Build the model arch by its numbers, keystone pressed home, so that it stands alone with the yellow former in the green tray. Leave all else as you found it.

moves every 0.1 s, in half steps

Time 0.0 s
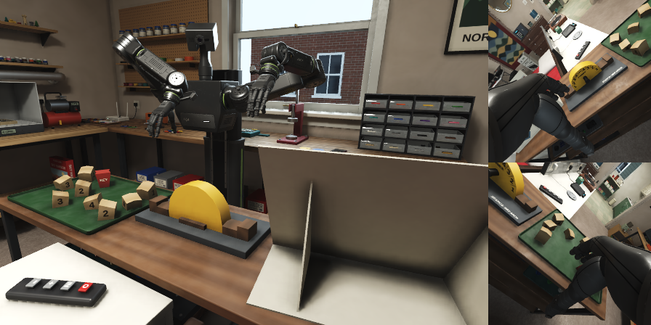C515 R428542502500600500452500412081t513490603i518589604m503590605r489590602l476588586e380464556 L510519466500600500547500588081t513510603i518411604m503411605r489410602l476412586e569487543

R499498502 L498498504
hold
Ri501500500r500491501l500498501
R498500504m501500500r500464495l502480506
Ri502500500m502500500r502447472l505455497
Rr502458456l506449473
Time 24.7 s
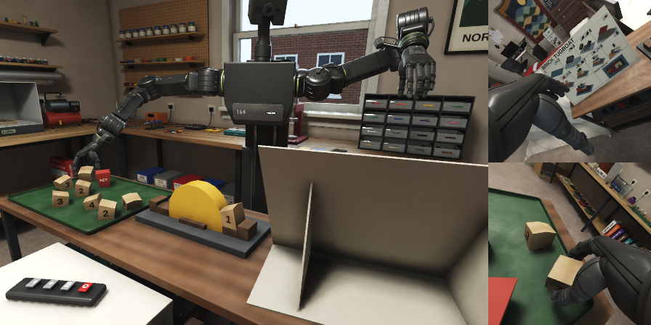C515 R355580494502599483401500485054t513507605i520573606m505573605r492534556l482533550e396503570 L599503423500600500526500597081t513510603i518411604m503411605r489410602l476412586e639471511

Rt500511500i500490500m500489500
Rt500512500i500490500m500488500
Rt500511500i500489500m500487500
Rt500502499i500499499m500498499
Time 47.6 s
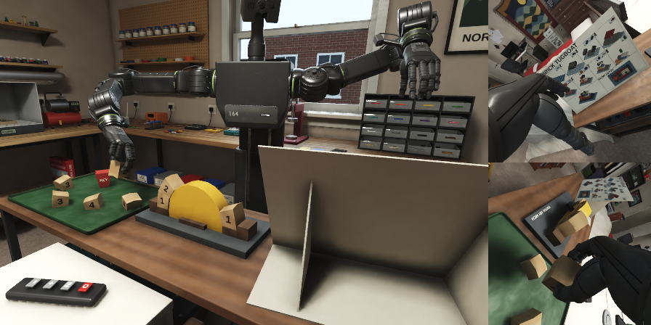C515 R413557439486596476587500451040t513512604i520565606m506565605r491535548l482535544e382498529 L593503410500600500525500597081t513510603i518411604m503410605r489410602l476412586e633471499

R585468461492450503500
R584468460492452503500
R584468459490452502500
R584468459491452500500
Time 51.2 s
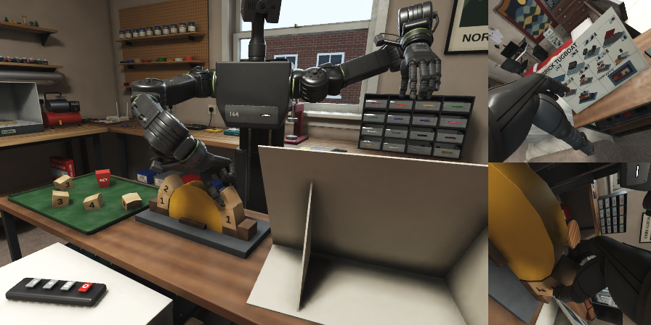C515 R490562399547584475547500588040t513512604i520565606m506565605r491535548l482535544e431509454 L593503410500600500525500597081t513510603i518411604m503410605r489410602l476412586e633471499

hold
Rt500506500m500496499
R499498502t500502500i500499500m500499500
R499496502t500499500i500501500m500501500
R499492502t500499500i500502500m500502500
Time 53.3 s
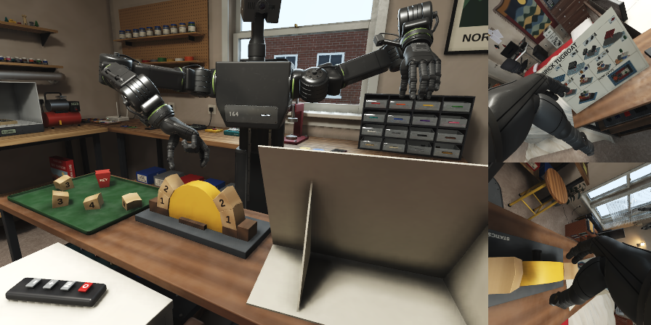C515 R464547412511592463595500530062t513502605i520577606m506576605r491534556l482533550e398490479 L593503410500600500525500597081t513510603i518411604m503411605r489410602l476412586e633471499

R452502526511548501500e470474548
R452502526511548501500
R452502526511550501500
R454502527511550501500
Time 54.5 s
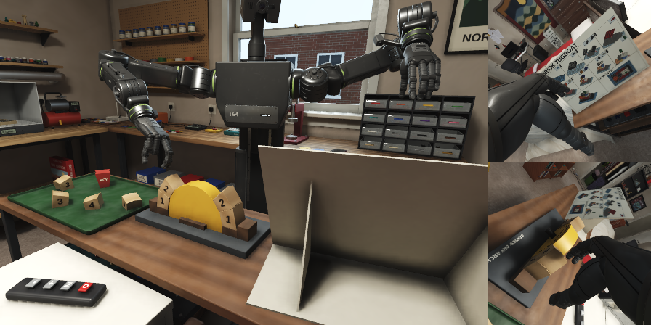C515 R440549425489598482586500449062t513502605i520577606m506576605r491533556l482533550e386486503 L593503410500600500525500597081t513510603i518411604m503410605r489410602l476412586e633472499

R453506524508548493500e484520548
R451506523508550493500e486522547
R450508525508550493500
R450506525508550493500
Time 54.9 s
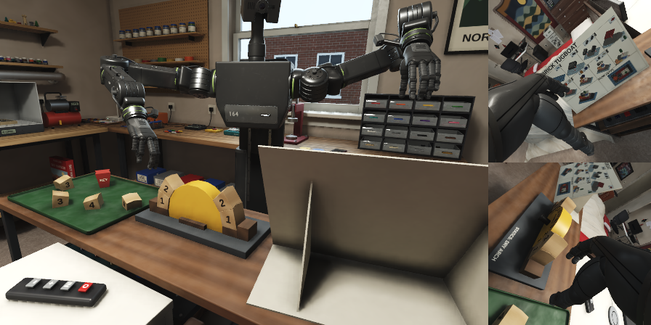C515 R433551428489599489569500427062t513502605i520577606m506576605r491533556l482533550e384489511 L593503410500600500525500597081t513510603i518411604m503411605r489410602l476412586e633472499

R452506526506550492500
R450506525506550492500
R450508525504548491500
R450508525504548491500
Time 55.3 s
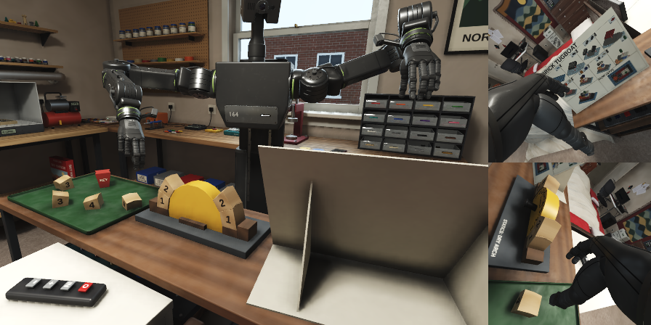C515 R425552433492600496546500411062t513502605i520577606m506576605r491533556l482533550e382492519 L593503410500600500525500597081t513510603i518411604m503410605r489410602l476412586e633472499

R450508525504550491500
R452508526504550491500
R452508526503550490500
R452508526503548490500
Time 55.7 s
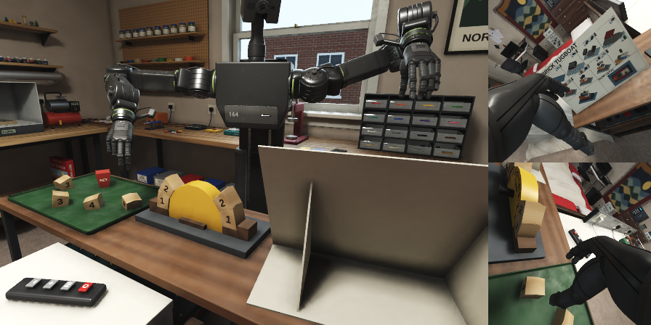C515 R417553437497600500519500402062t513502605i520577606m506576605r491533556l482533550e382495526 L593503410500600500525500597081t513510603i518411604m503410605r489410602l476412586e633472499

R450508525501548489500
R450508525501548489500
R450508525498550490500
R451508528498550490500
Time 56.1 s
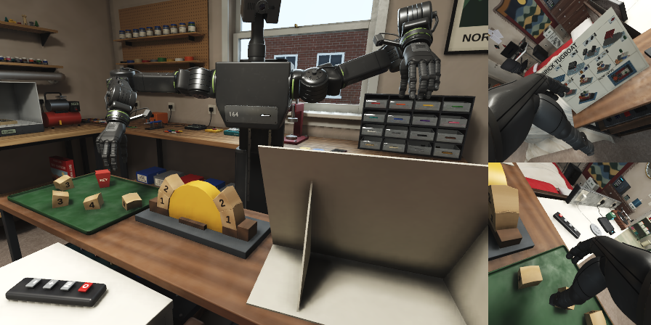C515 R409555441503600500491500400062t513502605i520577606m506576605r491533556l482533550e382498533 L593503410500600500525500597081t513510603i518411604m503411605r489410602l476412586e633472499

R451508528498550490500
R451508528498550490500
R451508528498548490500
R451510528495548491500
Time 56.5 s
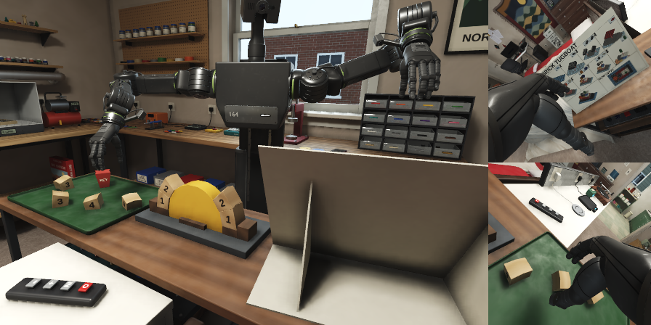C515 R401556445509600497464500407062t513502605i520577606m506576605r491533556l482533550e383500539 L593503410500600500525500597081t513510603i518411604m503410605r489410602l476412586e633472499

R451510528495548491500
R451508528495550493500
R451508528495550493500
R451508528493550492500
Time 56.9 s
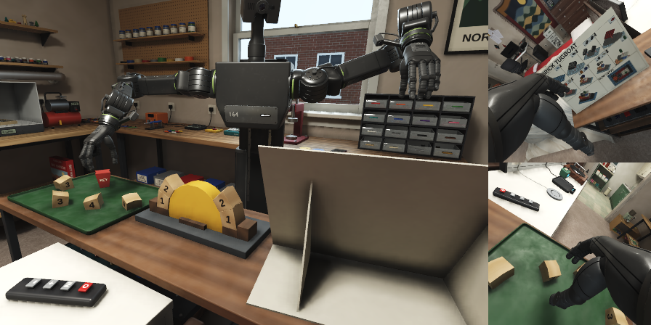C515 R393558449512599491439500420062t513502605i520577606m506576605r491533556l482533550e384502544 L593503410500600500525500597081t513510603i518411604m503410605r489410602l476412586e633472499

R451508528493550492500
R453510528492550494500
R453510528492548494500
R453510528491548496500
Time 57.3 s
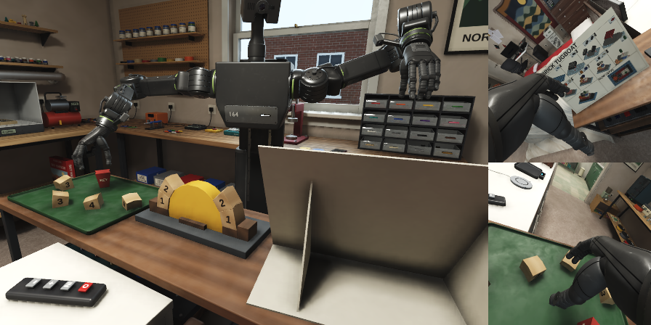C515 R385560453513598483420500441062t513502605i520577606m506576605r491533556l482533550e385503548 L593503410500600500525500597081t513510603i518411604m503410605r489410602l476412586e633472499

R453508528491548496500
R454508527491550496500
R454508527491550496500
R454510527490550497500
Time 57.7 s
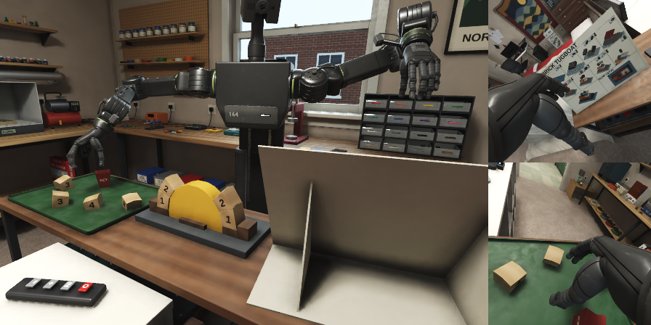C515 R377561457510596475406500465062t513502605i520577606m506576605r491533556l482533550e386504551 L593503410500600500525500597081t513510603i518411604m503410605r489410602l476412586e633472499

R456510527490548497500
R456510527489548499500
R456510527489550499500
R454510527489550499500e496490494
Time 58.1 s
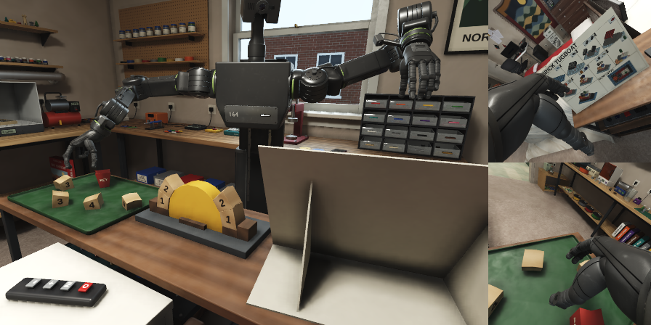C515 R370563461503594467400500492062t513502605i520577606m506576605r491533556l482533550e386504551 L593503410500600500525500597081t513510603i518411604m503410605r489410602l476412586e633472499

R454510527490550502500e494486488
R454510527490548502500
R457510526490548502500
R454510527489550504500
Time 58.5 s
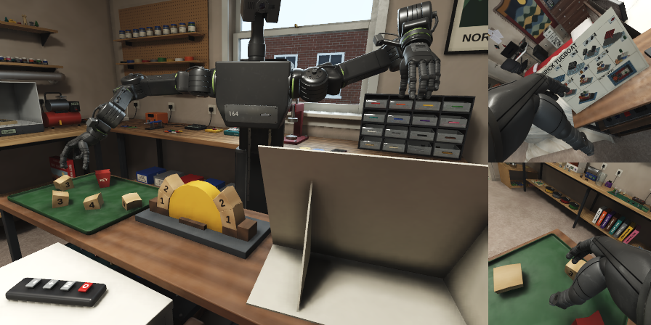C515 R362565465493592462402500520062t513502605i520577606m506576605r491533556l482533550e386502549 L593503410500600500525500597081t513510603i518411604m503411605r489410602l476412586e633471499

R450512529489550504500
R445514531491548505500
R436518536494540504500
R433520537494530504500
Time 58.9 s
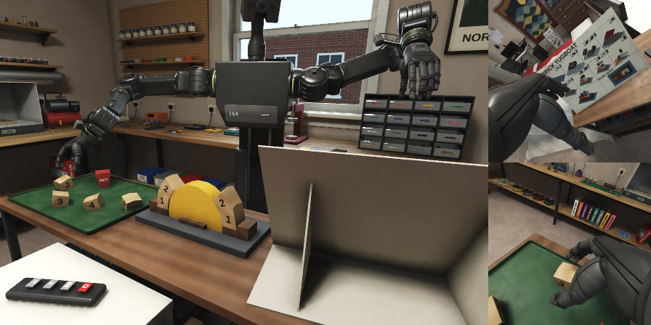C515 R352567470481590461411500545062t513502605i520577606m506576605r491533556l482533550e385502547 L593503410500600500525500597081t513510603i518411604m503411605r489410602l476412586e633471499

R448516530496518503500
hold
hold
hold
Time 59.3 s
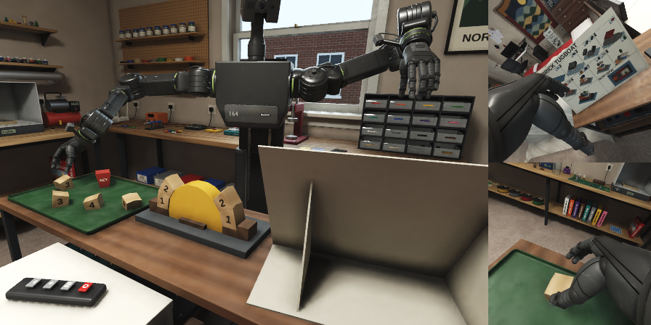C515 R346569474477589461415500552062t513502605i520577606m506576605r491533556l482533550e385502547 L593503411500600500525500597081t513510603i518411604m503411605r489410602l476412586e633471499

hold
R504522500t500503500i500499500m500497500
R506546501t500504500i500497500
R506560501
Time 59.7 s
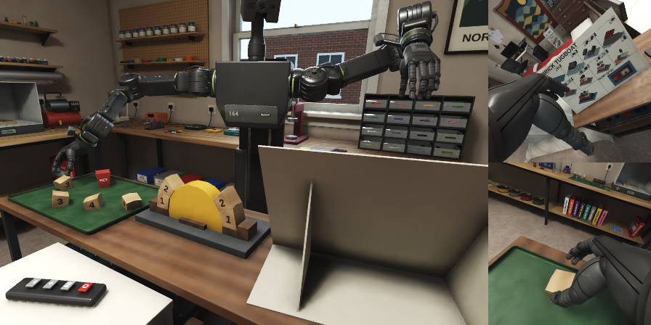C515 R346574474476589461415500552057t513505605i520575606m506574606r491533556l482533550e385502546 L593503411500600500525500597081t513510603i518411604m503410605r489410602l476412586e633471499

R503558504t499500500i500501500
R504546502t500505500i500499500m500497500r500500499
R501534503t500501500m500499500
R501520503t500502500i499500500m500499500
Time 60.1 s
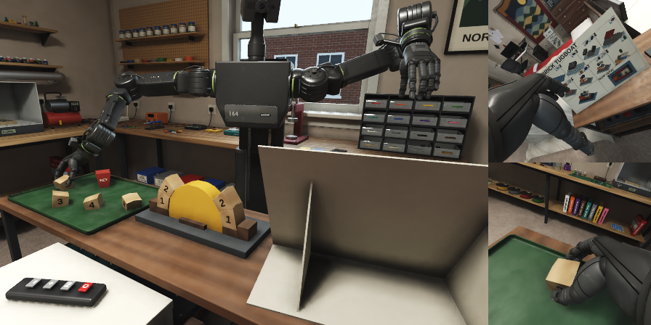C515 R346581474476589461415500552053t513508605i520574606m506572606r491533555l482533550e383502541 L593503410500600500525500597081t513510603i518411604m503410605r489410602l476412586e633471499

Rt500498500i500499500m500501500
hold
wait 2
Rt500506500i500496500m500494500
Rt500511500i500491500m500488500
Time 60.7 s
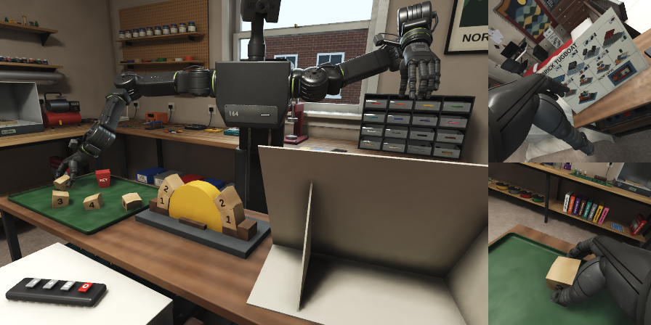C515 R346582474476589461415500552052t513507605i520572606m506571606r491533555l482533550e383502540 L593503410500600500525500597081t513510603i518411604m503411605r489410602l476412586e633471499

Rt500511500i500490500m500488500
Ri500489500m500487500
Rt500501500i500499500m499498499
Rt500506499i499499499m499497498l500500499
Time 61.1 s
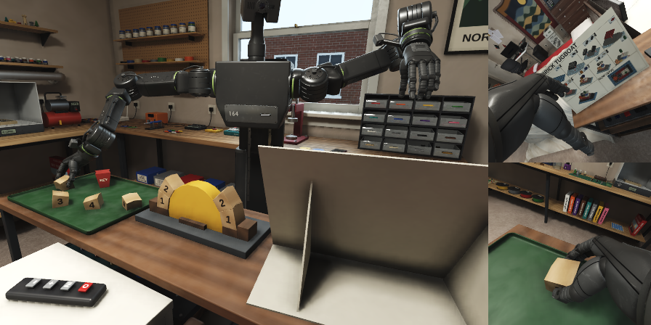C515 R346582474476589461415500552041t513510605i520564606m506563607r491533555l482533550e383502540 L593503410500600500525500597081t513510603i518411604m503410605r489410602l476412586e633471499

Rt500510499r500500497l500500498
Rt500511498i500497499
R502494501t500510499m500495499l500500498
R502486501t500508499r500500498l501500498
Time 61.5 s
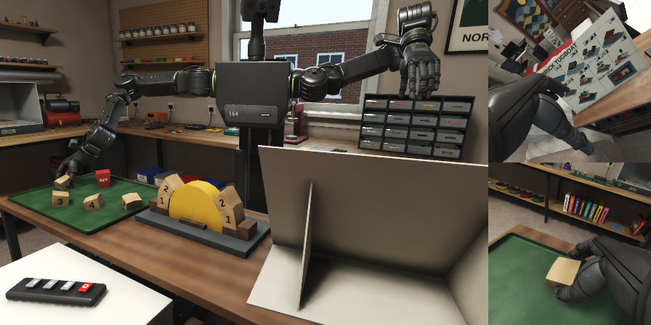C515 R346582474476589461415500552040t513512604i520565605m505565606r492533553l482533548e383502540 L593503410500600500525500597081t513510603i518411604m503410605r489410602l476412586e633471499

R507474499
R516462494r500500498l500500498
R536452484499492502500
R560446471499480502500
